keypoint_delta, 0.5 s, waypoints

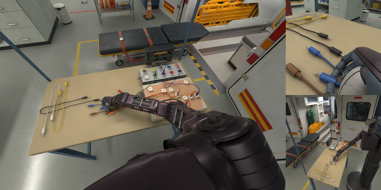R -242 645 320, -49 81 -31, -54 -1 84, 3, tips 15 27 90, 16 48 92, 5 36 55, -8 33 50, -18 34 45. Base. Head -28 57. Camera 1494, 0 84 54, 100 0 0

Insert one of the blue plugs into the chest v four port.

R500475500502502505506502497t502516492i503485491m500501499r500501499l500501499 B500500500 E500500
